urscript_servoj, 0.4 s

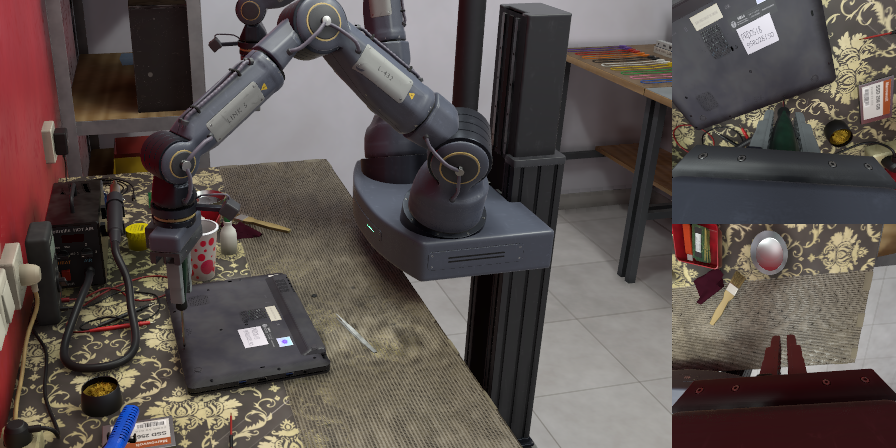R joints 0 3 -23 112 -20 59 -13, 341 -377 233, 0 0 -100, 0 -100 0, 8. L joints -19 54 -51 76 23 59 132, 562 306 129, 0 0 -100, 38 93 0, 26. Torso joints 498. Base. Camera 588 1452 747, -22 -89 -41, -97 23 1
servoj([-0.0036, 0.0516, -0.3977, 1.9468, -0.3500, 1.0365, -0.2339]) # right
rq_move(237) # right
servoj([-0.3237, 0.9477, -0.8871, 1.3180, 0.4000, 1.0322, 2.2962]) # left
rq_move(194) # left
set_torso([0.498])
set_base([0.000, 0.000, 0.0000])

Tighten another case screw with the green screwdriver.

rq_move(235) # right
servoj([-0.3463, 0.9827, -0.9435, 1.3212, 0.4660, 1.0361, 2.5471]) # left
rq_move(255) # left
